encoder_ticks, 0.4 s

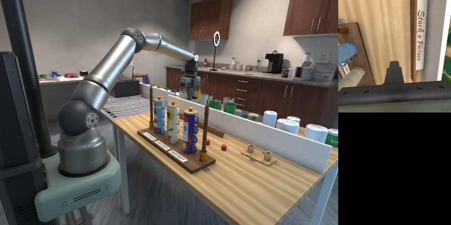R joints -32 46 -32 67 23 73 93, 655 165 199, 0 0 -100, 100 -2 0, 0. Torso joints 498. Base. Camera -58 -618 455, 56 77 -31, 81 -58 1
1684,2568,1687,2809,2314,2882,3106,0,498,0,0,2048

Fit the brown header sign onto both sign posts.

1726,2611,1749,2754,2286,2875,2898,0,498,0,0,2048
